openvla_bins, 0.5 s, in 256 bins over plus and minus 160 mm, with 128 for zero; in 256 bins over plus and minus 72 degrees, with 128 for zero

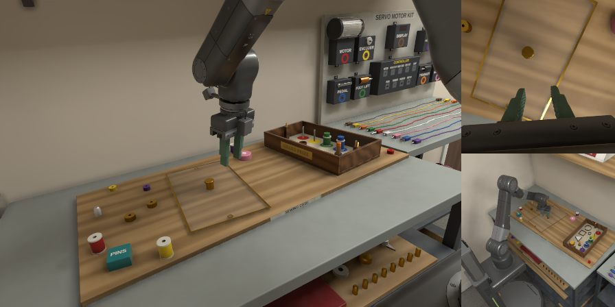R 1 9 671, -5 87 48, 64 -35 69, 40. Base. Camera 381, -9 -92 -38

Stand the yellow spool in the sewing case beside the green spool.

73 174 52 122 131 121 93 128 128 128
